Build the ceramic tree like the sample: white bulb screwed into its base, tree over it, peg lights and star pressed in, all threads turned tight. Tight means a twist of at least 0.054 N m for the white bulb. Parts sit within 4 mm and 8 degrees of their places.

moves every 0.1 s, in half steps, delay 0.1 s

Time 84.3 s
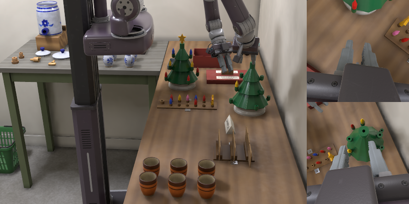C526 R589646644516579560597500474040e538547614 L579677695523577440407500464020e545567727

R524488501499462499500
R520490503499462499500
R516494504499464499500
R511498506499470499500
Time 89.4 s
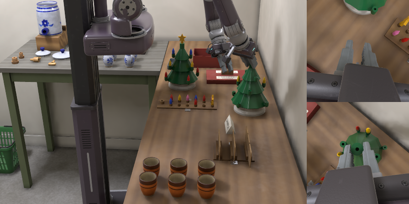C526 R594655651546580539566499425022e531549627 L579677695523577440407500464020e545567727

R493494501503534500500
R493496501503534500500
R493496501503528500500
R494494500501520501500
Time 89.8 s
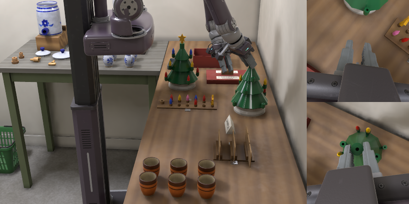C526 R594655651553580528548499412022e526550630 L579677695523577440407500464020e545567727

R496494501
R496496501
R494496500501500499500
Re494508497 Le501502501
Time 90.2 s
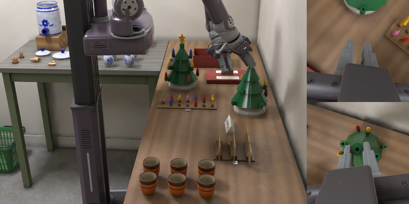C526 R594655651555580523539499408022e523551631 L579677695523577440407500464020e545567727

hold
hold
R497500500503502500500
R497506500
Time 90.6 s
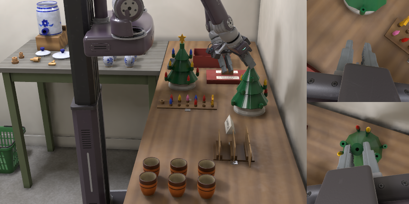C526 R594655651556580523539500408022e522552631 L579677695523577440407500464020e545567727

hold
R494502500
hold
hold
R494504500500500500515
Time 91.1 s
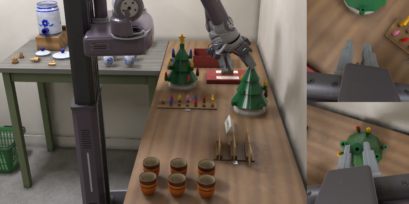C526 R594656651556579523538500408022e522553631 L579677695523577440407500464020e545567727

hold
hold
hold
R492488497
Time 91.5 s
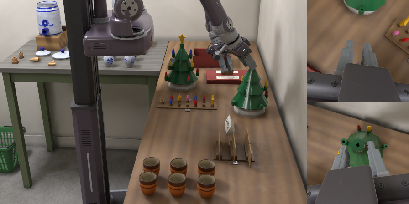C526 R594656651556580523538500408037e522553631 L579677695523577440407500464020e545567727

R480470492
R466454492500498500500
R453446496500494500500
R439460510501484499488
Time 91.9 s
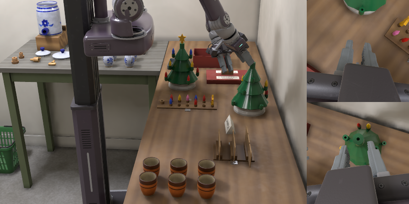C526 R588648650556579524540500408037e516545630 L579677695523577440407500464020e545567727

R424490526501472499500
R414522533500462497500
R412544531503460497500
R412560523503460497500
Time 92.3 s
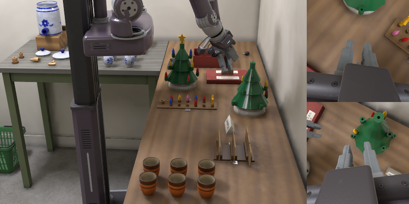C526 R572650656550578537560499420025e511543629 L579677695523577440407500464020e545567727

R415572512503458497500e530542490
R424578503503458497500e548554483
R431582499504460499500
R438586500504460499500
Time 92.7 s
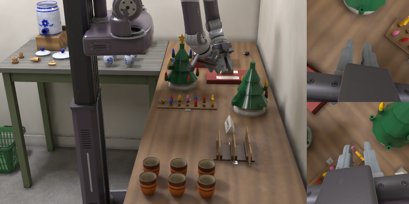C526 R556667657538576553581500441025e518555626 L579677695523577440407500464020e545567727

R446590503504460499500
R458588509503462497500
R473580519503462497500
R485562524501470499500
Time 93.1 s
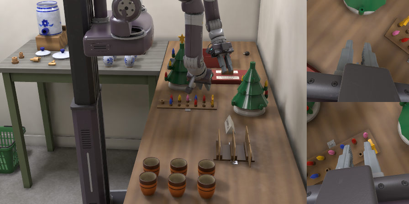C526 R547685660523573564594500467025e526574622 L579677695523577440407500464020e545567727

R494542523500482500500
R500524517500492500500
hold
R499500501
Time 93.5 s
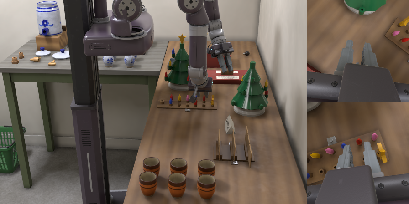C526 R547692663517573566597500476025e528580624 L579677695523577440407500464020e545567727

R497498500500500500500
hold
R499498499
hold
R500508506
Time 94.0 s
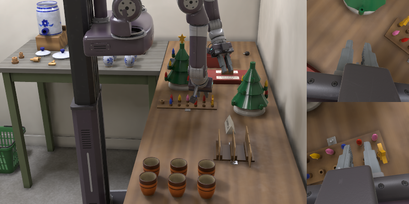C526 R546691663517573566597500476025e528580624 L579677695523577440407500464020e545567727

R504526518
R507536527
R507532524
R503520517
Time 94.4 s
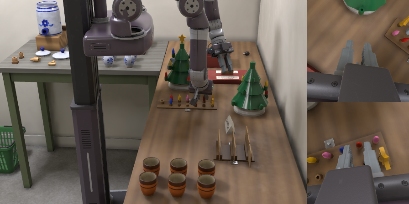C526 R548696667516573566597500476025e529585627 L579677695523577440407500464020e545567727

hold
hold
hold
hold
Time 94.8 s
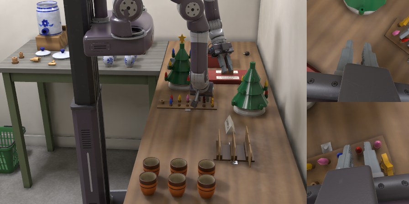C526 R548699669516573566597500476025e529588629 L579677695523577440407500464020e545567727

R500500500500500500476
hold
hold
hold
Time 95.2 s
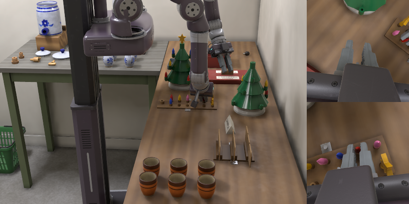C526 R548699669516573566597500476011e529588629 L579677695523577440407500464020e545567727

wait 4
R499498499
hold
hold
R499476499
R497454494
R497432477
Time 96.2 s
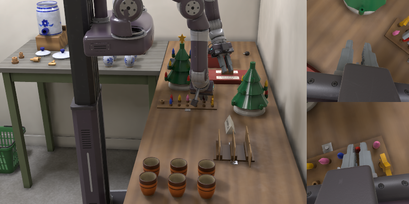C526 R549695668517573566597500476011e529583629 L579677695523577440407500464020e545567727

R498422456
R503426432
R510438414500500500500
R519452404
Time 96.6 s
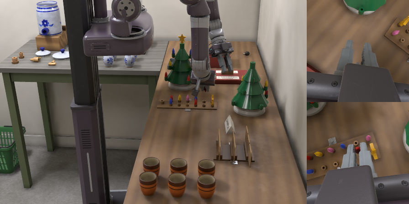C526 R549680655517573566597499475011e528569618 L579677695523577440407500464020e545567727

R531464401
R545476406
R560484413
R576492426
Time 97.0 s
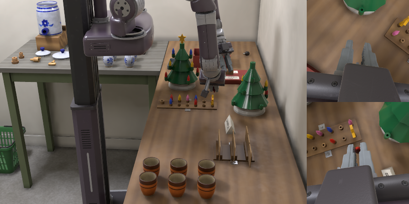C526 R559674636517573567597500476011e531565603 L579677695523577440407500464020e545567727

R589498442
R599506463499502499500
R605512480
R606516498
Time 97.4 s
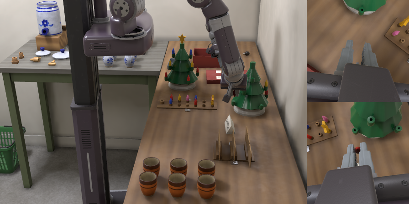C526 R579676627516573566597500476011e538572599 L579677695523577440407500464020e545567727

R603518512
R592520521500504497500
R576522525
R552522521
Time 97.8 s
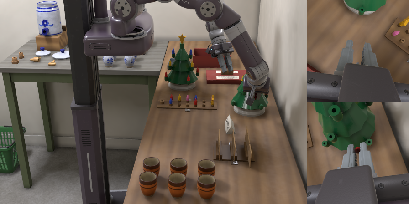C526 R598681630517573566597500475011e545585603 L579677695523577440407500464020e545567727

R531522514
R513514507
R501504504
hold
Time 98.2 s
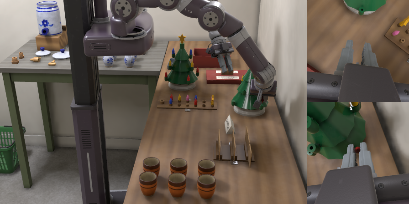C526 R603684632518573566597500475011e546591605 L579677695523577440407500464020e545567727

hold
R497508503
R494518506
R494520506
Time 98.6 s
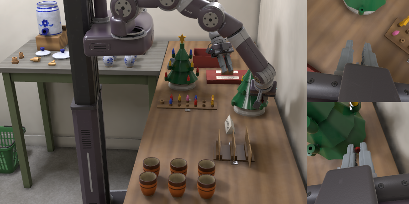C526 R603685632517573566597500475011e546591605 L579677695523577440407500464020e545567727

R496514501
R497506500
hold
R497500500500500500500
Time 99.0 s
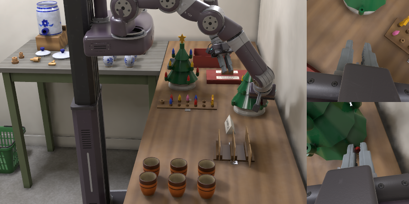C526 R602688633518573566597500475011e546595605 L579677695523577440407500464020e545567727

hold
hold
R497504500
R499508501
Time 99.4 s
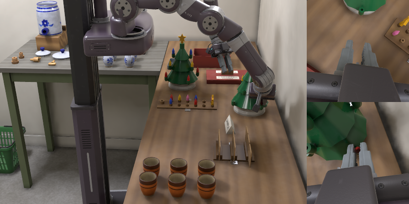C526 R602688633518573566597500475011e546595605 L579677695523577440407500464020e545567727

R499510501
R499512501
R499512501
R499510501
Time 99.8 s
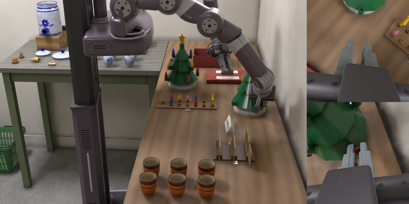C526 R602690633518573566597500475011e546597605 L579677695523577440407500464020e545567727

hold
hold
R497502500
R496496499
hold
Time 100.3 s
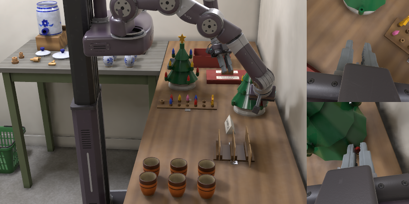C526 R602690633518573566597500475011e546597605 L579677695523577440407500464020e545567727

hold
hold
R497494500500500500510
R499494499500500500509
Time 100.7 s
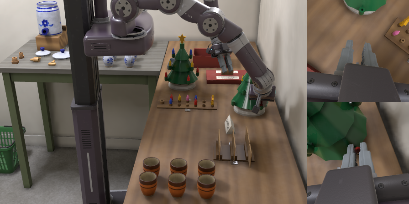C526 R602690633518573566597500475014e546596605 L579677695523577440407500464020e545567727

hold
hold
R496490496
R491472483
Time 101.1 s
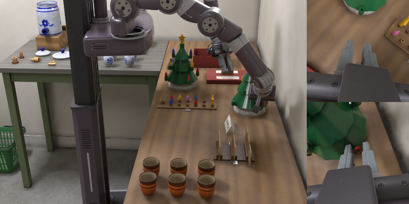C526 R602689633517573566597500475020e546595605 L579677695523577440407500464020e545567727

R482458476500498500500
R463450478503496500500
R439454493508494500504
R414466513511492500500e473452490 Le500502497
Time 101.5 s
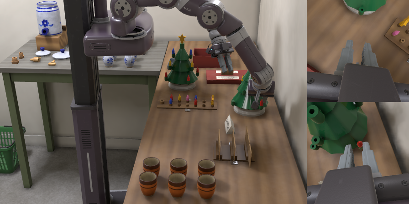C526 R597680628517572567597500476020e544584601 L579677695523577440407500464020e545567727

R397480530514490500500
R391488541516490499500
R390496546513488499500
R393500546508488500500
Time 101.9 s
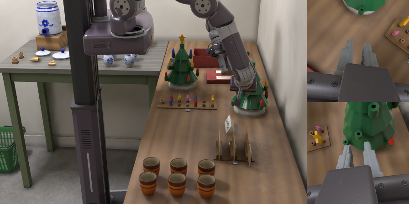C526 R577676635514565575598501481024e538576601 L579677695523577440407500464020e545567727

R394506547501488499500
R394510547492490500500
R393514549484492501500
R396516549484492501500
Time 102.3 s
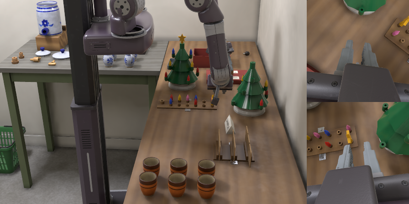C526 R558678643510565575599499487024e534573604 L579677695523577440407500464020e545567727

R397516550484490501500
R400518550484490501500
R400520550483492503500
R401522551483492503500
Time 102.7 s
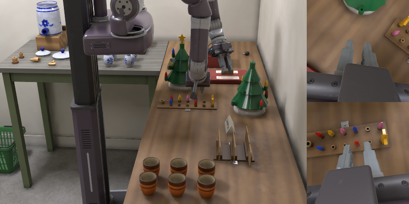C526 R534682654505575566600499494024e527569618 L579677695523577440407500464020e545567727

R408524550486490503500e476508575
R418526546487490501500e492516576 Le499500499
R437526538490492501500e499520569
R462524527494496500500e500522554
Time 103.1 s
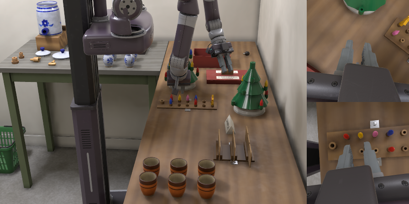C526 R516687664500582558600500501024e524572634 L579677695523577440407500464020e545567727

R482518516
R493506507500500500500
hold
R500498500
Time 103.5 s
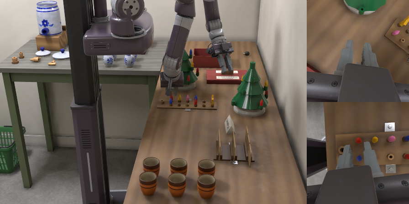C526 R512691667499583556600500502024e524574638 L579677695523577440407500464020e545567727

hold
R500510506
R500528520
R499538527
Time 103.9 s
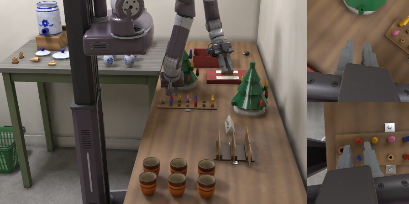C526 R513692668499583556600500502024e523577640 L579677695523577440407500464020e545567727

R497536523
R499524513
R499508504
hold
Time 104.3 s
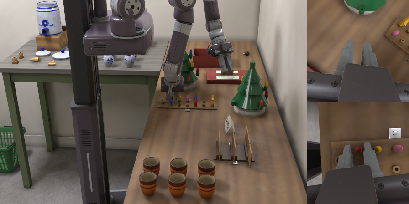C526 R513699673499583556600500502024e523583644 L579677695523577440407500464020e545567727

hold
hold
R499500499500500500476
hold
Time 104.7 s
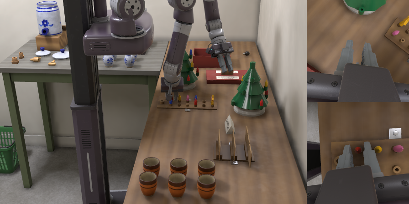C526 R513699672499583556600500502024e523582644 L579677695523577440407500464020e545567727

hold
hold
R497498500
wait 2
R500480500
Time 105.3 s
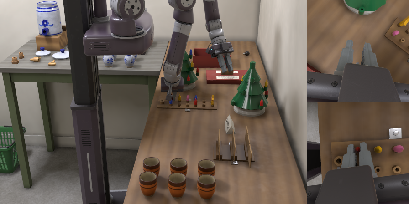C526 R513699673499583556600500502011e523583644 L579677695523577440407500464020e545567727

R503458497500502500500
R520442489500512500500
R541438479500522500500
R565444469501530499500
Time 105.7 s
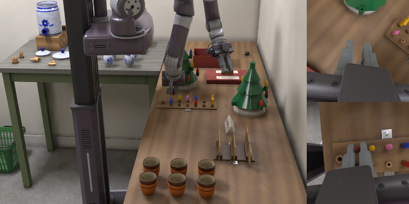C526 R516690671502583556600500496011e523575643 L579677695523577440407500464020e545567727

R579456463501534499500
R588468460500536500500
R592476459500538500500
R592482456500538500500
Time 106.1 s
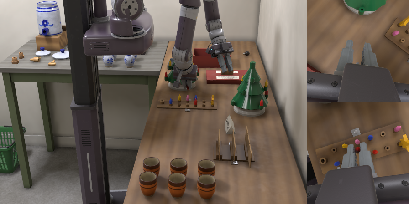C526 R535681663517583553595500469011e527564632 L579677695523577440407500464020e545567727

R592486456500538500500
R593490454500538500500
R593494454499538499500
R590500454499538499500
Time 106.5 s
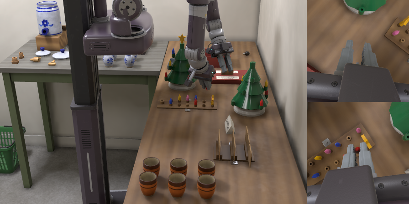C526 R555679654531583547583501445011e530562626 L579677695523577440407500464020e545567727

R589504456499538499500
R579508460499538499500
R565512466500536500500
R544518476501526499500
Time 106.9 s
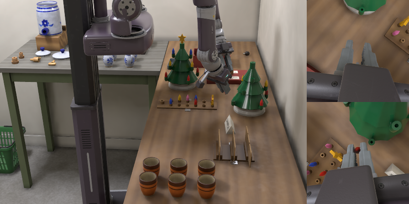C526 R572682646542583537566501425011e534565624 L579677695523577440407500464020e545567727

R524520487499514499500
R508514494499506499500
hold
hold
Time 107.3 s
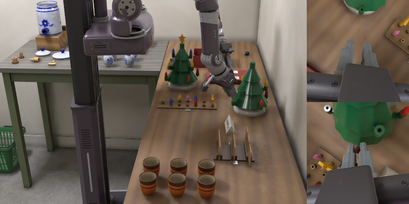C526 R575685644544583534561500421011e535569624 L579677695523577440407500464020e545567727

hold
R501506501
R504514501
R503514500
R501510499
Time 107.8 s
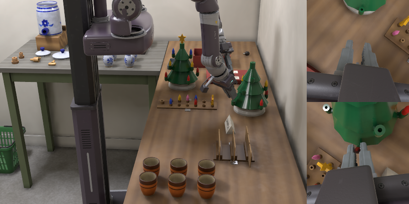C526 R576687644544583534561500421011e536571624 L579677695523577440407500464020e545567727

R499504499
hold
hold
R497504500
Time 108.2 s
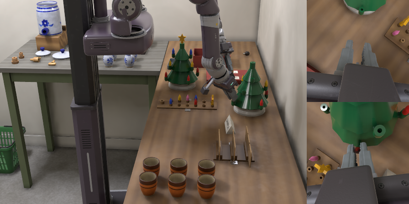C526 R576688644545583534561500421011e536572624 L579677695523577440407500464020e545567727

R499508501
R499510501
R499510501
R499512501
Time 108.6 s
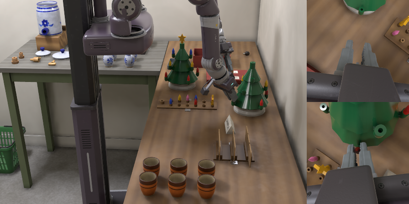C526 R576689644545582534561500421011e536573624 L579677695523577440407500464020e545567727

R499510501
hold
hold
R497500500
R496496499
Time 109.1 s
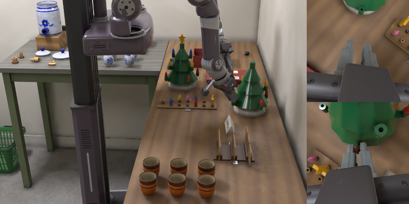C526 R577689644545582534561500421011e536574624 L579677695523577440407500464020e545568727

hold
hold
R497494500
hold
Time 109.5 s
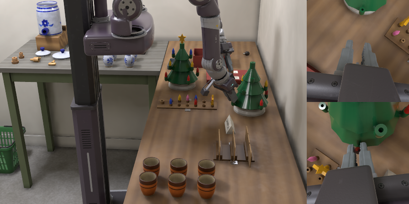C526 R576689644544583534561500421011e536573624 L579677695523577440407500464020e545567727

hold
hold
R499498499500500500510
R499498499500500500509
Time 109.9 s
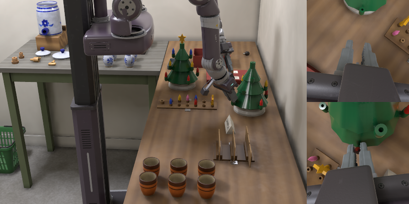C526 R576689644544583534561500421014e536573624 L579677695523577440407500464020e545567727

R497498500
hold
R494490497
R489474492
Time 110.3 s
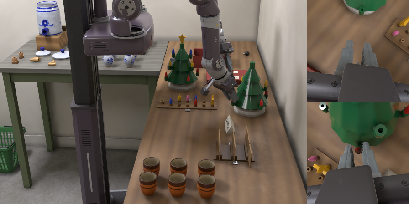C526 R576688644544583534561500421020e536572624 L579677695523577440407500464020e545567727

R474458489501498499500
R456448490501492499500
R435452500500484500504
R415470517500476500500e467468496
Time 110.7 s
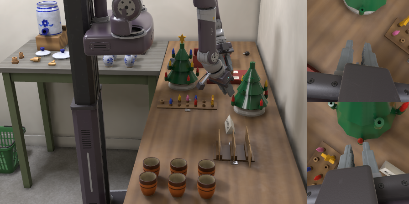C526 R568679642543582537565500424024e532562621 L579677695523577440407500464020e545567727

R403488530501470499500
R398502540503466497500
R400512544503466500500
R400522547503466500500
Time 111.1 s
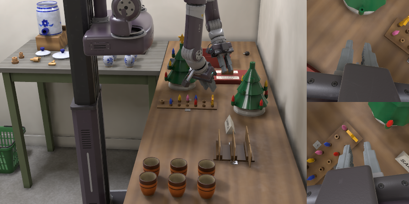C526 R548678650535582546581500441024e526562623 L579677695523577440407500464020e545567727

R403526550503466500500
R404530551503466500500
R411532550503466500500
R424534546503468500500e507546538
